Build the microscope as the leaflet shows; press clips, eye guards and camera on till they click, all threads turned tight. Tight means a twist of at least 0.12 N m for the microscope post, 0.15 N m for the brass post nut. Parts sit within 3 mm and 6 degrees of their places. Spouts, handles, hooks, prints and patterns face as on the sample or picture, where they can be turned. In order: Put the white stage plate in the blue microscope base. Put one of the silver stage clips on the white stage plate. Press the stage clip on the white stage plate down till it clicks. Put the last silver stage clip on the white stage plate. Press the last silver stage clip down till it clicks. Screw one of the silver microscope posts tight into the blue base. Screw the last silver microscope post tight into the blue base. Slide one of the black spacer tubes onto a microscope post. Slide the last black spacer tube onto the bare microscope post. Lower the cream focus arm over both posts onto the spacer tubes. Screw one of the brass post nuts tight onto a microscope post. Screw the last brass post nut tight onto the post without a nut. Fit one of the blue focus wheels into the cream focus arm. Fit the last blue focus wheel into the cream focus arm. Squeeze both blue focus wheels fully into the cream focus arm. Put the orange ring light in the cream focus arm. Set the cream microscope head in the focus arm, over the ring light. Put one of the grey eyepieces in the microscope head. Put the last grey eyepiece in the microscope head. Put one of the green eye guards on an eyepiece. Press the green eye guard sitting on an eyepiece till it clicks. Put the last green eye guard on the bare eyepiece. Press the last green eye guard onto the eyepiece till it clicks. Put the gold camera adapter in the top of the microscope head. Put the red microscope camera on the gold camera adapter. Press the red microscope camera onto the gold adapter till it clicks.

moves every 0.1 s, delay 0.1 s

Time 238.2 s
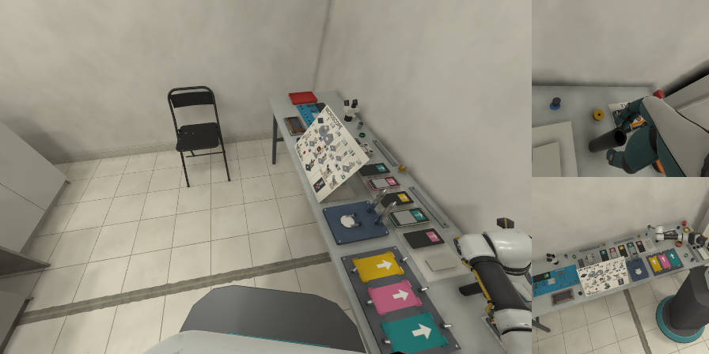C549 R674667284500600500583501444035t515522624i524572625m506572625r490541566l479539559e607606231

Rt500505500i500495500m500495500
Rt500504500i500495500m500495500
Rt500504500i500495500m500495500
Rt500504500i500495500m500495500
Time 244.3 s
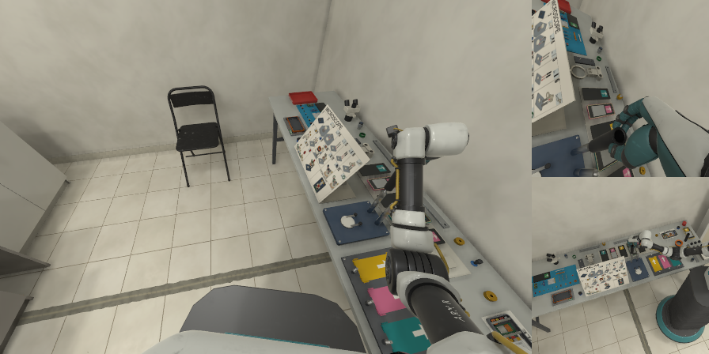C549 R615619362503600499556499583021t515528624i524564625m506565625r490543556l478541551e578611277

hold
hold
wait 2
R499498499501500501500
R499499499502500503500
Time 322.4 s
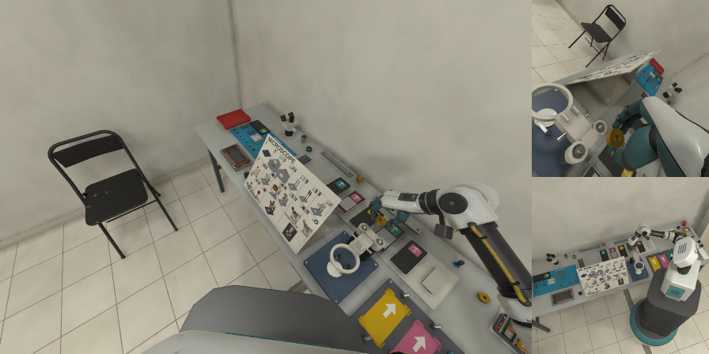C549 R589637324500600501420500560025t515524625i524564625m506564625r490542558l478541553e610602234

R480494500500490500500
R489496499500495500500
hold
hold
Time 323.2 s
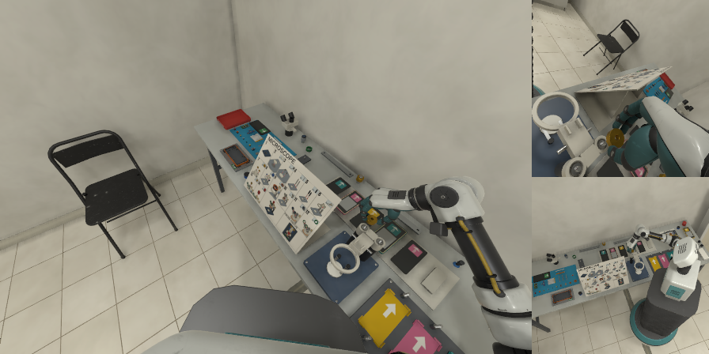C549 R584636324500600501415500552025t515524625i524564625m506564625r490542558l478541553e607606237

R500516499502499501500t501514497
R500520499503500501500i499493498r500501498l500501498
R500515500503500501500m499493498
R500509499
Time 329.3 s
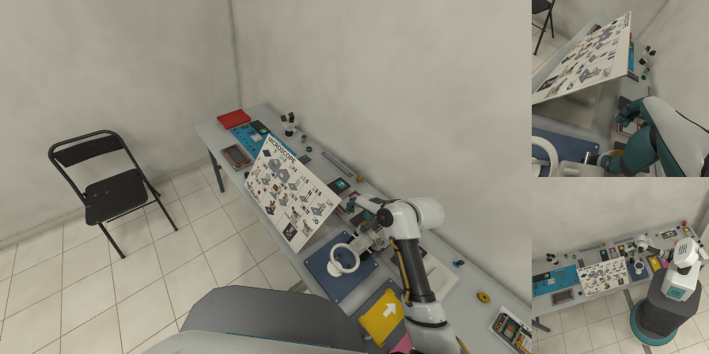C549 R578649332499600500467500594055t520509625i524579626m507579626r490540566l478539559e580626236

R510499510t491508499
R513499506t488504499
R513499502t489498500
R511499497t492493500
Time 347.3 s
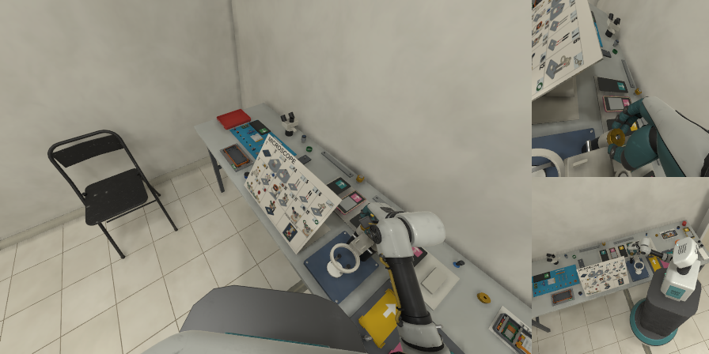C549 R584649324499600500510500599023t516526624i525564626m506566626r490543556l478542551e577628225

Rt500498500i500502500m500502500
Rt500496500i500504500m500504500
Rt500491500i500511500m500510500r500498502l500499502
Ri499512499m500510499r500499504
Rt500496500i499508499m500506499r500498507l501498506
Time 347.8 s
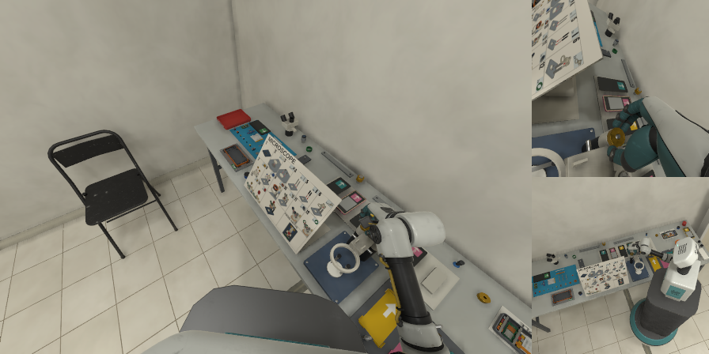C549 R584649324500600500510500599037t516520624i525572626m506573626r490542557l478541552e576628226

Ri499502500m500501499r500499506l501499503
Rt500501500i499499500r500500504l501498504
Rr500500502l501499503
Ri500499500r500500502
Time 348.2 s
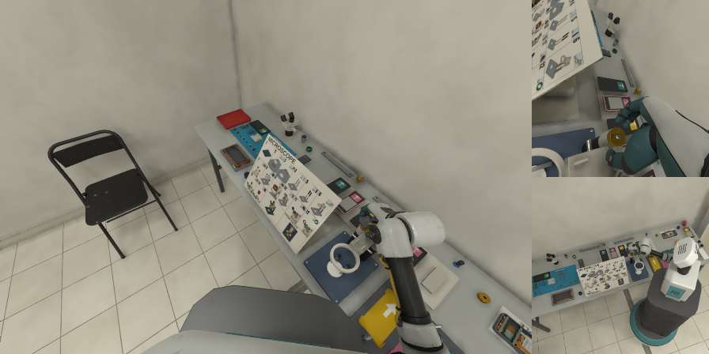C549 R584649324499600500511500599043t516518624i524576625m506576625r490541563l478539557e576628226

Rr500500502
Rr500500502l500500501
Rr500499501l500500501
hold
R499496500
R500485500
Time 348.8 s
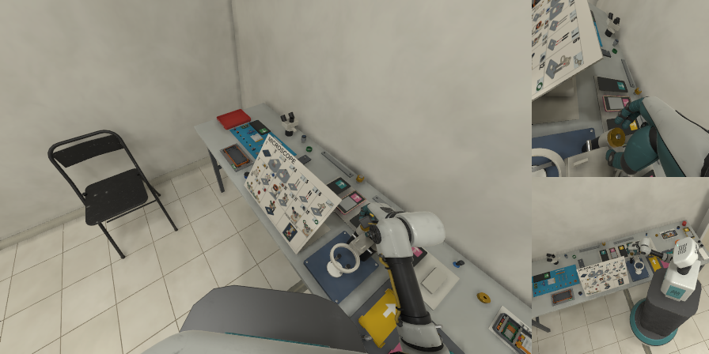C549 R584649324499600500511500599043t516518624i524576625m506576625r490540566l479539559e576628226

R504477500500501499500
R520483502499505498500
R536498502498509498500
R549512500497513498500
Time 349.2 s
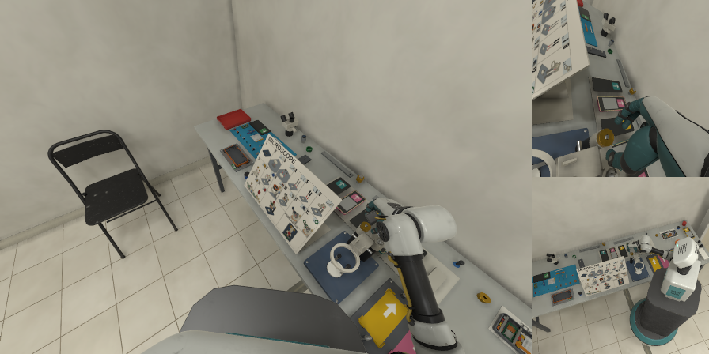C549 R591644325501600499516501599043t516518624i524576625m506576625r490540566l479539559e586624226

R552519497497515499500
R552523495496515499500
R551525493496515499500
R550525490497516498500
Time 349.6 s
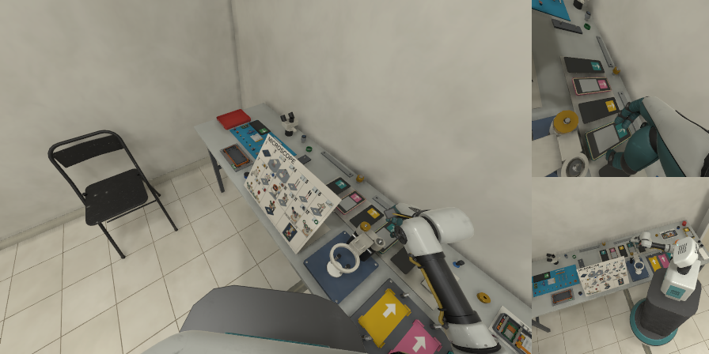C549 R611653323501600494535506594043t516518624i524576625m506576625r490540566l479539559e597615224

R549524488497516498500
R549524485497516498500
R549523483497515499500
R549523480498515499500
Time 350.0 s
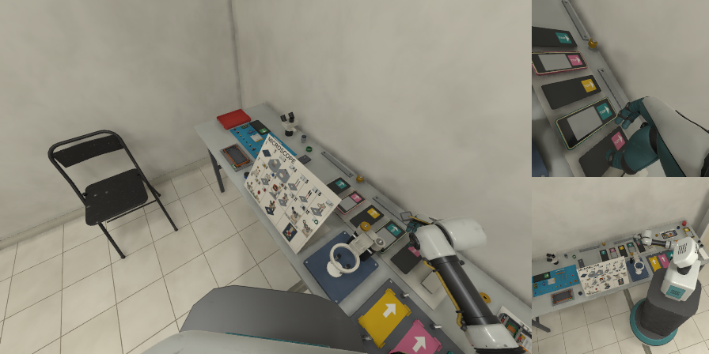C549 R628661318501599490552508585043t516518624i524576625m506576625r490540566l479539559e601612223

R548521478499515498500
R546520476499515498500
R546519474499515498500
R546518471499516498500
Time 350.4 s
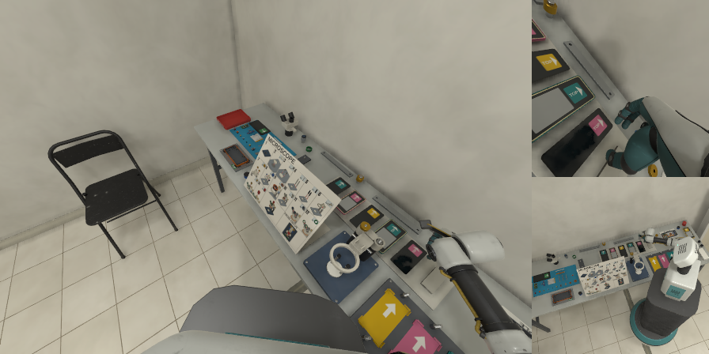C549 R649671308500599488569509572043t516518624i524576625m506576625r490540566l479539559e606607221

R545517470500516498500
R545515468501515498500
R545514466502515498500
R544512464502515498500
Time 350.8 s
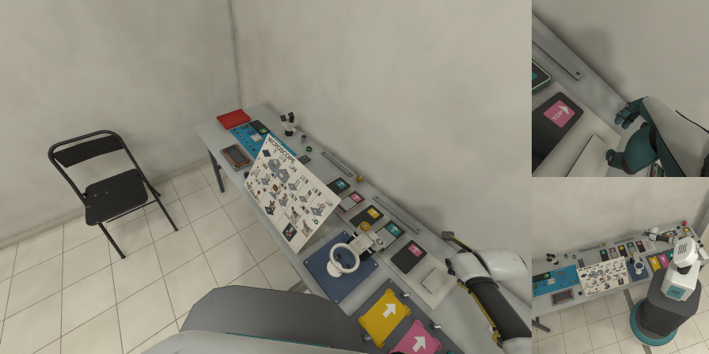C549 R667678296499599488583507556043t516518624i524576625m506576625r490540566l479539559e608604220

R541511464504515498500
R539508467505515498500
R535506470507514498500
R526503479506510498500
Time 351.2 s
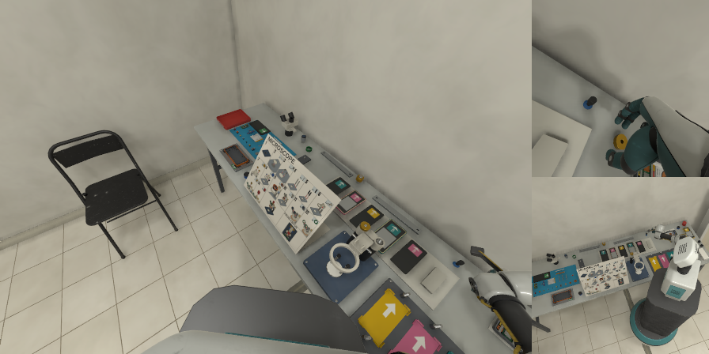C549 R682682284499600495592503539043t516518624i524576625m506576625r490540566l479539559e609602220

R517501486505507499500
R508499494
hold
hold
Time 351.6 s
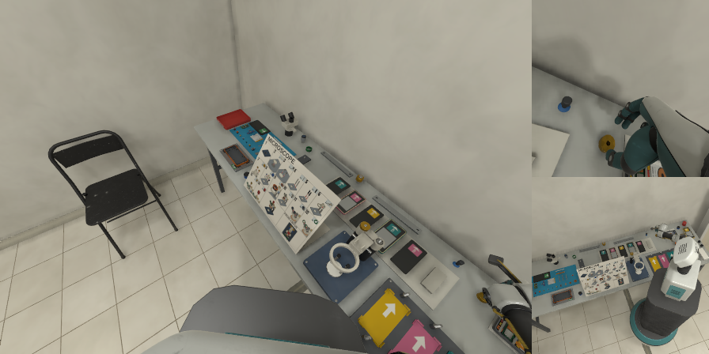C549 R688683280500600500594500533043t516518624i524576625m506576625r490540566l479539559e610602221

R498498501500500499500
hold
R497500500t499499500i500501500m500501500
R496509498501500500500
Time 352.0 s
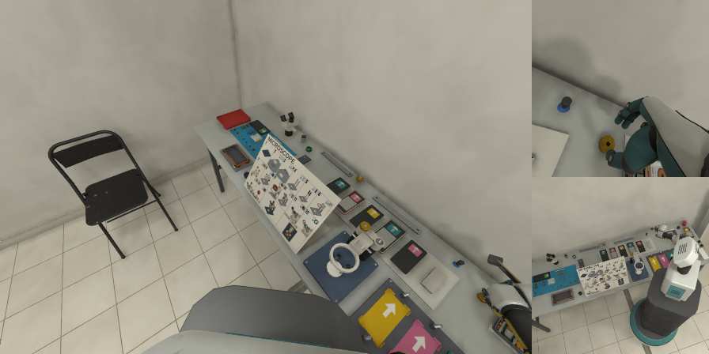C549 R687683280500600500594500533043t515518624i524576625m506576625r490540566l479539559e609602221

R494518497
R495522497t500499500
R497518499
R498510500
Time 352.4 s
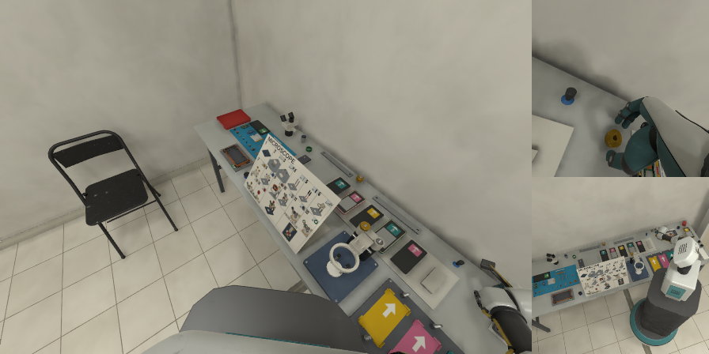C549 R686690280500600501594500533045t515517624i524576625m506577625r490540566l479539559e607606223

hold
hold
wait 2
Rt500505500i500495500m500496500
hold
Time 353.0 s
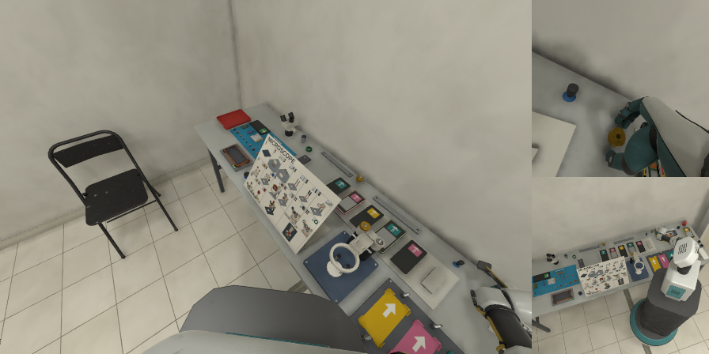C549 R686692280500600501594500533045t515517624i524576625m506577625r490540566l479539559e605608226

Ri500495500m500496500
Rt500504500i500495500m500496500
Rt500504500i500495500m500496500
Rt500504500i500495500m500496500
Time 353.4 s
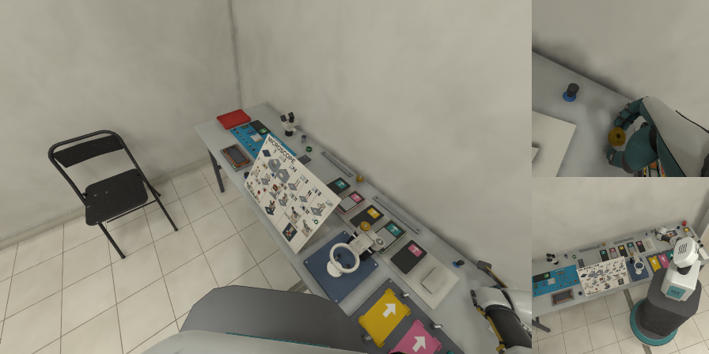C549 R686692280500600501594500533035t515520624i524570625m506571625r490540566l479539559e605608226

Rt500505500i500495500m501496500
Rt500505500i500495500m501496500
Rt500505500i500495500m500496500
Rt500501500i500499500m500495500
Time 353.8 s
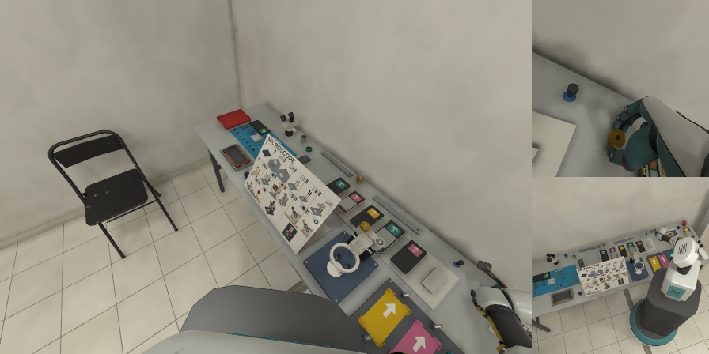C549 R686692280500600501594500533027t515523625i524564626m507567625r490540566l479539559e605608226

Rt500504499i499498499m500499500
Rt501509498i499497499m500499499r500501498l500501498
Rr500500497l501500497
Ri500496499m500498499
Rt500508499m500497499r500500497l501500498
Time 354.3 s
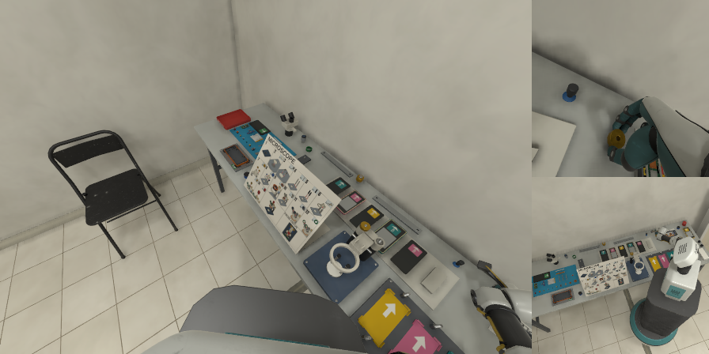C549 R686692280500600501594500533026t515524624i524564625m506566625r490540564l479539558e605608226

Rr500500497l500500498
Ri499496499l500500498
Rr500501497l500501498
R499495500
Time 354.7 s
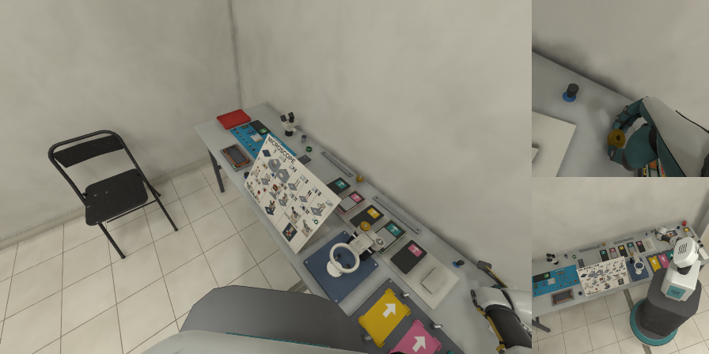C549 R686692280500600501594500533025t515524625i524563625m507566625r490540561l479539555e605608226

R499489500
R499477501r500501499l500501499
R498465502
R489461511500496500500
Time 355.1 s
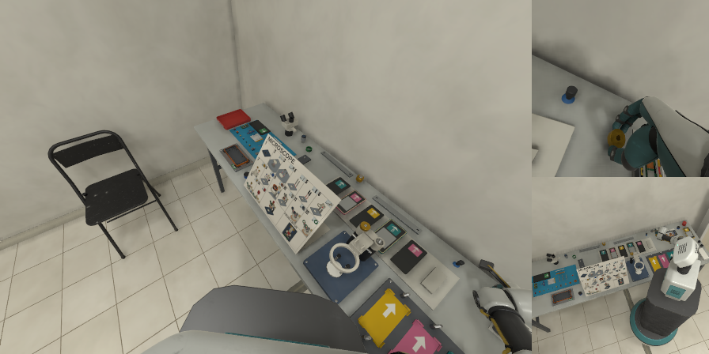C549 R686687280500600501594499533025t515524625i524563625m507566625r490541559l479541553e608603220

R477464524500491500500
R468470536500487500500
R464473542500485500500
R463475544500485500500
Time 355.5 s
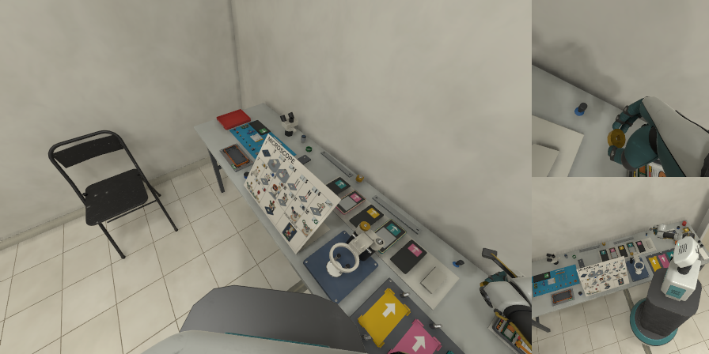C549 R680676287501600501591499542025t515524625i524563625m507566625r490542559l478541553e613596215

R463476544500485501500
R464476543500484501500
R463476544500484500500
R463476543500484500500
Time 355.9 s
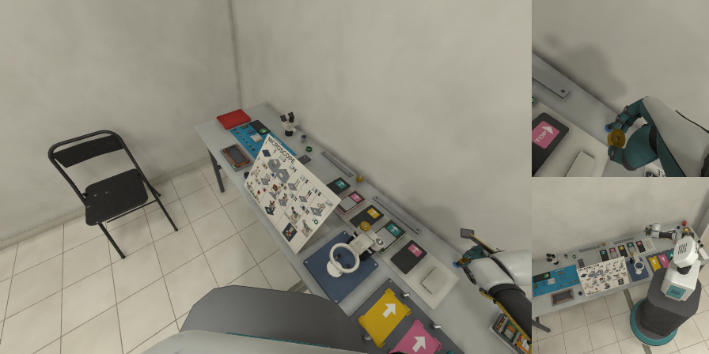C549 R664666306500600501579499562025t515524625i524563625m507566625r490542559l478541553e613597219

R463477544500485500500
R463476544500484500500
R463477544500484500500
R463476543501484500500
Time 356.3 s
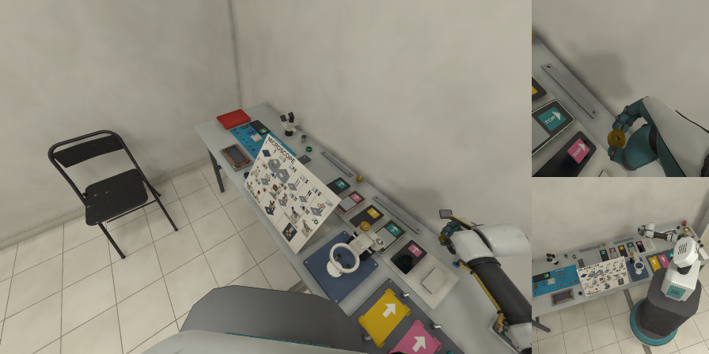C549 R651658322500600501564499576025t514524625i524563625m507566625r490542559l478541553e608605228

R464477543501485501500
R463476543500485500500
R464476543500485500500
R463476543500484500500
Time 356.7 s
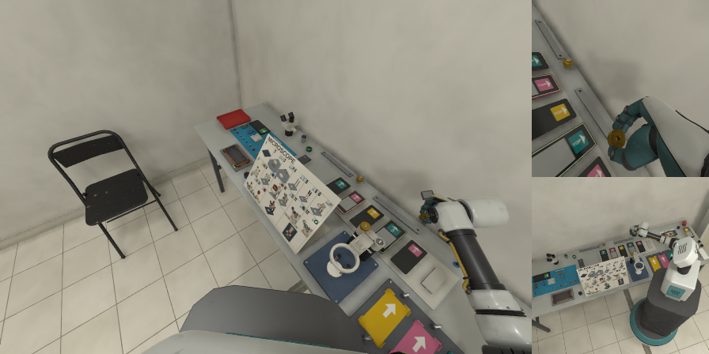C549 R639650337500600501550499587025t514524625i524563625m507566625r490542559l478541553e603610238

R464476543500484500500
R465478541500485500500
R468479538501487500500
R473482531501489500500
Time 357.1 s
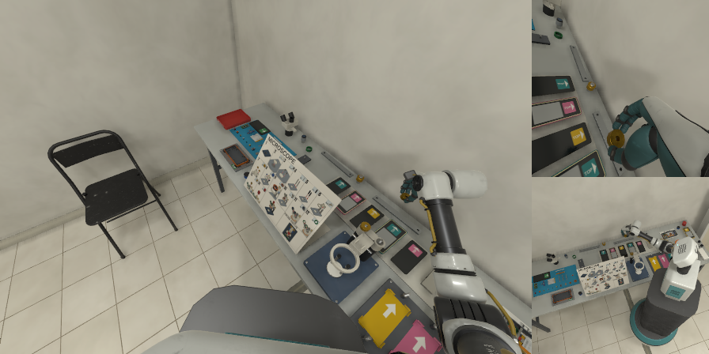C549 R624641355500600501529499596025t515524625i524563625m507566625r490542559l478541553e590614260

R479485523501491500500
R487490514500494499500
Rt502507498
R497497501500500500500
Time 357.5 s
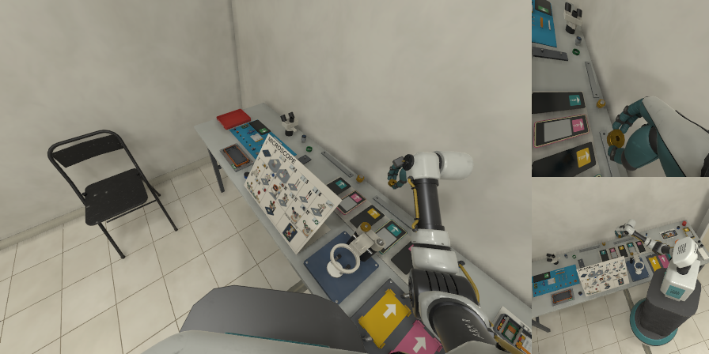C549 R617637363500600501519499598025t515524625i524563625m507566625r490542559l478541553e587613267

R499498498
hold
B499501500
B495505497
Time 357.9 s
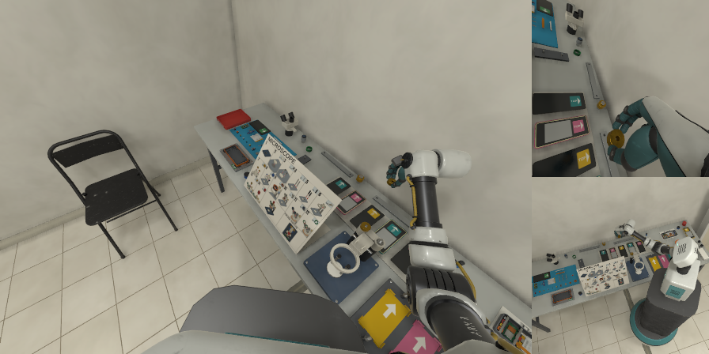C549 R617637363500600501519499598025t516524624i524564625m507566625r490542559l478541553e586613268

B489513492
B481522486
B473530481
B467536478
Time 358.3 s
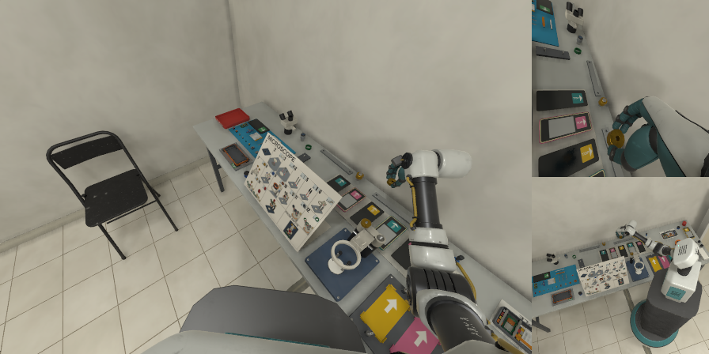C550 R615637362499600501519499598025t516524624i524564625m507566625r490542559l478541553e582613263

B464540475
Rt500507499 B462543473
B462543473
R500500502 B464541475
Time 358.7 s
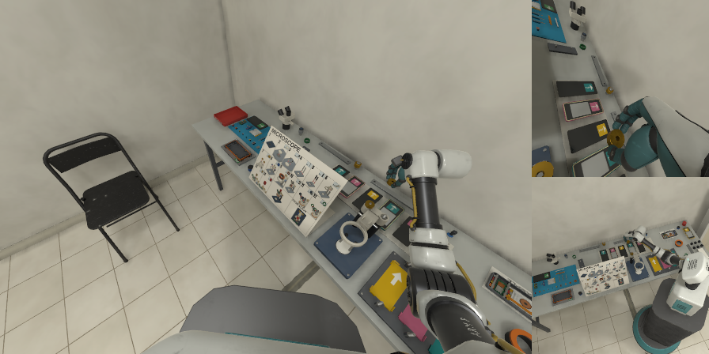C549 R617636363500600501519499598025t515524624i524564625m507566625r490542559l478541553e584613265

B468537477
B472532480
B478525484
B486516490
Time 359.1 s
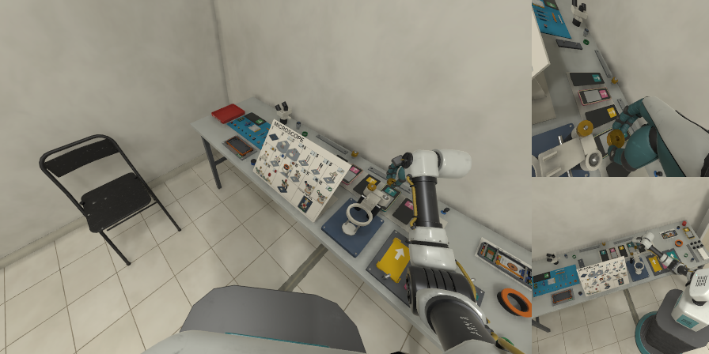C549 R617636364500600501519499598025t515524624i524563625m507566625r490542559l478541553e586612267

B493507495
hold
hold
hold
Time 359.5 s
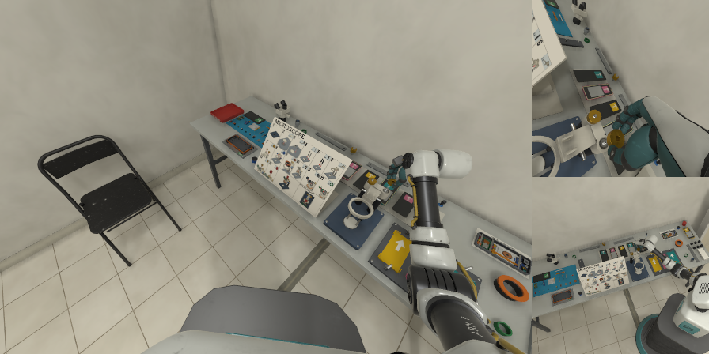C549 R618636364500600501519499598025t515524624i524563625m507566625r490542559l478541553e588612269

hold
hold
hold
hold
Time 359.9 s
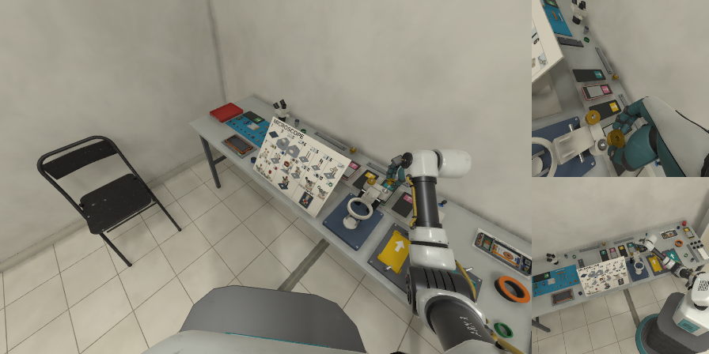C549 R616637363500600501519499598025t515524624i524563625m507566625r490542559l478541553e586613268

hold
hold
hold
R498506499502500498500
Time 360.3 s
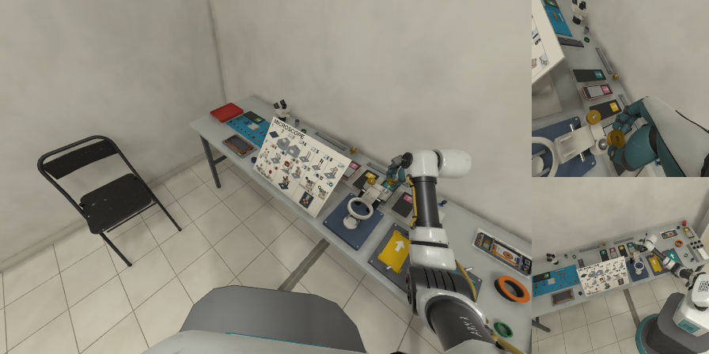C549 R617637363499600501519499598025t515524624i524563625m507566625r490542559l478541553e586612268

R498513498504500496500t500511498i499494499m500495499r500501499l500500499
R497518498504500496500t500512497i499493498m500495498r499501498
R499513498504500496500m500494498
R499507499l500501499
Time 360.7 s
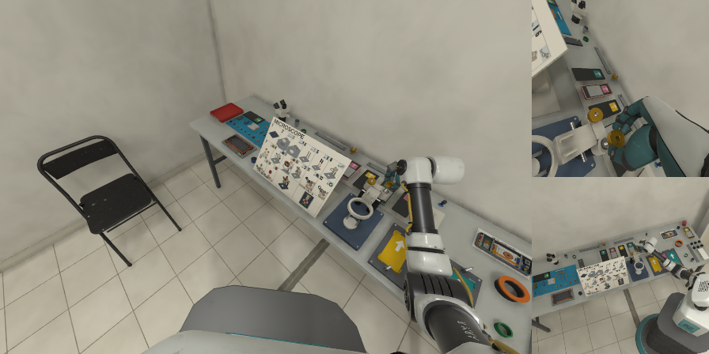C549 R617641363503600505519495598025t514525624i524563626m507566625r490542558l478541552e585615265

Rr500501499
hold
R498498499
hold
hold
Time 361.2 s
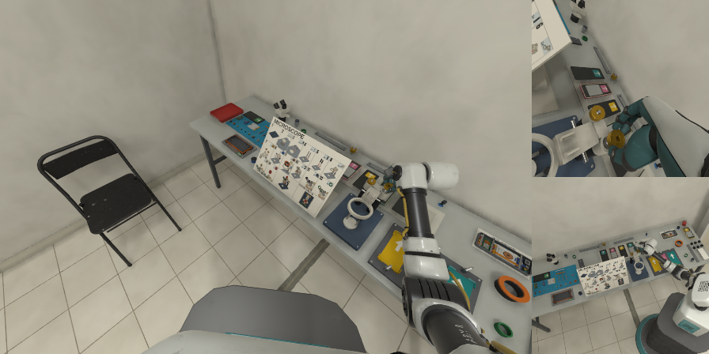C549 R617644363505600507518493598024t514525624i524563625m507566625r490543556l478542551e584616263

R499499500
R499500500500501500500
R499502500t502512497
R499502499
R499503499
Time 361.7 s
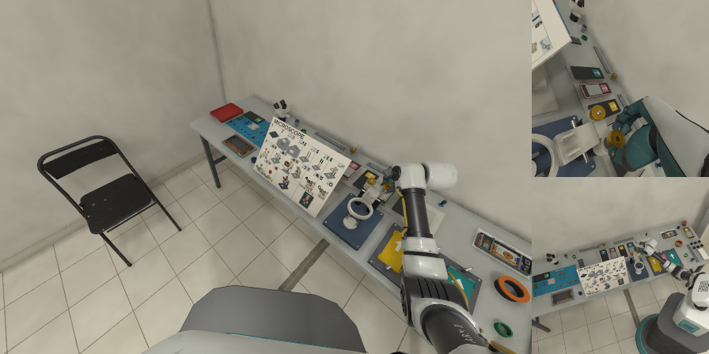C549 R617645364505600507519493598024t514525624i524563625m507566625r490543556l478542551e583617264

R499503499
R499503499
R499502499
R499502499
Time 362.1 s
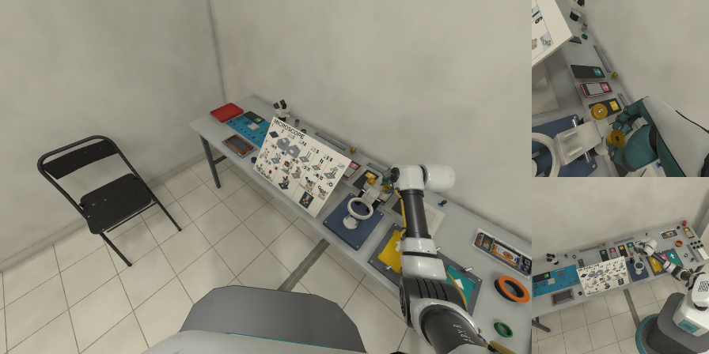C549 R617647364505600506519493598024t515525624i524563625m507566625r490543556l478542551e583617264

R499503499
R499503499
R499502499
R499498499
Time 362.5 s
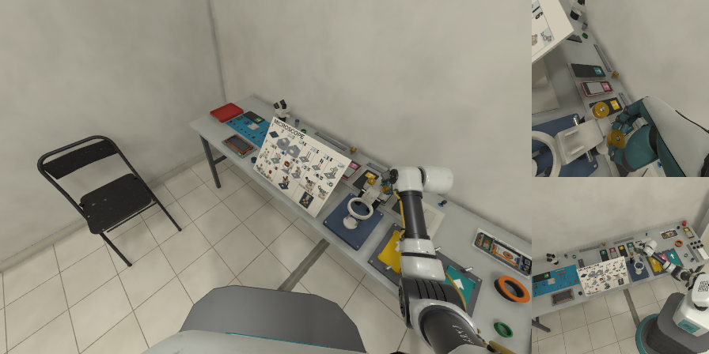C549 R617648364505600506519493598024t515525624i524563625m507566625r490543556l478542551e583617263

hold
hold
hold
hold
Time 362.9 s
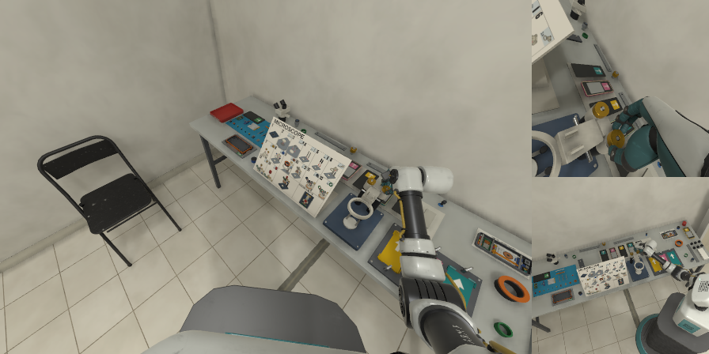C549 R617648363505600506519493598024t515525624i524563625m507566625r490543556l478542551e583617264

hold
R499498500501508500500
R499498500501515500500t502512498r500500499
R498499500501520499500
R499499500500521499500
